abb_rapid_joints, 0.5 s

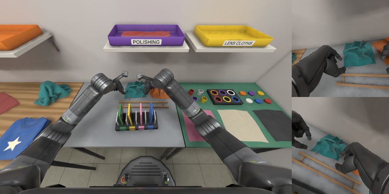R joints 48 13 -42 99 27 -85 51, 532 3 99, -5 30 -95, 100 7 -3, 12, tips 15 28 124, 15 66 125, 6 43 74, -10 40 66, -22 39 60. L joints 43 31 -38 111 24 -88 72, 536 148 100, 12 -32 -94, -93 -37 0, 15, tips 15 -26 124, 15 -67 125, 7 -44 74, -10 -40 66, -21 -40 59. Torso joints 262. Base. Head 0 47. Camera 104 1 566, 63 0 -78, 0 -100 0
T_ROB_R: MoveAbsJ [48.1,12.9,-42.5,99.3,27.1,-85.2,51.5], vmax, fine, tool0;
T_ROB_R: g_MoveTo 12.1;
T_ROB_R: Set_thumb [14.9,27.7,124.5];
T_ROB_R: Set_index [15.0,66.4,125.3];
T_ROB_R: Set_middle [6.2,43.2,74.0];
T_ROB_R: Set_ring [-10.1,40.1,65.9];
T_ROB_R: Set_little [-21.5,39.1,59.6];
T_ROB_L: MoveAbsJ [42.9,31.2,-38.0,111.2,23.9,-87.9,71.6], vmax, fine, tool0;
T_ROB_L: g_MoveTo 15.0;
T_ROB_L: Set_thumb [15.2,-25.6,124.1];
T_ROB_L: Set_index [15.2,-67.4,125.3];
T_ROB_L: Set_middle [6.7,-43.8,74.5];
T_ROB_L: Set_ring [-9.8,-40.3,66.1];
T_ROB_L: Set_little [-21.1,-39.6,59.2];
Set_torso [262.2];
Set_base [0.0,0.0,0.0];
Set_head [-0.1,47.1];

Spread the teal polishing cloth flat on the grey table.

T_ROB_R: MoveAbsJ [50.8,9.7,-42.4,82.5,28.0,-74.0,45.0], vmax, fine, tool0;
T_ROB_R: Set_thumb [15.0,27.0,124.5];
T_ROB_R: Set_index [14.8,66.0,125.3];
T_ROB_R: Set_middle [6.1,43.5,74.0];
T_ROB_R: Set_ring [-10.3,40.2,65.2];
T_ROB_R: Set_little [-20.8,39.3,58.9];
T_ROB_L: MoveAbsJ [45.7,27.5,-40.3,96.5,22.7,-78.4,68.5], vmax, fine, tool0;
T_ROB_L: g_MoveTo 14.8;
T_ROB_L: Set_thumb [15.3,-25.5,124.1];
T_ROB_L: Set_index [15.1,-67.3,125.2];
T_ROB_L: Set_middle [6.7,-43.8,74.6];
T_ROB_L: Set_ring [-9.9,-40.2,65.9];
T_ROB_L: Set_little [-20.8,-39.6,59.3];
